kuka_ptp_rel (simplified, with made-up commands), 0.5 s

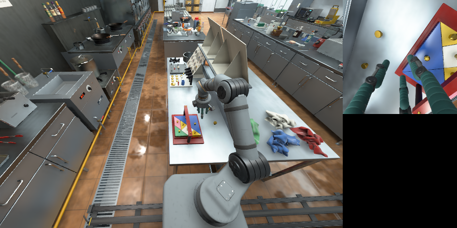R joints 54 -66 45 83 -32 57 -67, 612 -98 959, 12 -20 -97, -95 25 -17, 52. Torso joints 804. Base. Camera 19 166 1635, 66 -2 -75, -3 -100 0

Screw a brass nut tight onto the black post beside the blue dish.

PTP_REL {A1 -13.82, A2 24.01, A3 19.18, A4 -25.83, A5 -6.22, A6 1.08, A7 -20.11}
